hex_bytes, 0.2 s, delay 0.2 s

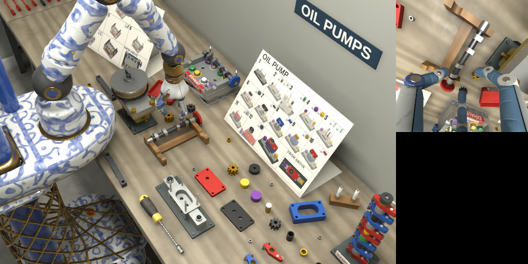R -71 1122 1103, 0 100 0, -56 0 83, 56, tips 0 -36 147, 31 18 147, -31 18 147. Base. Camera 1236, 0 74 67, 100 -1 0

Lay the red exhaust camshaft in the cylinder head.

802804820800800800992800800800800800800800800800800800800
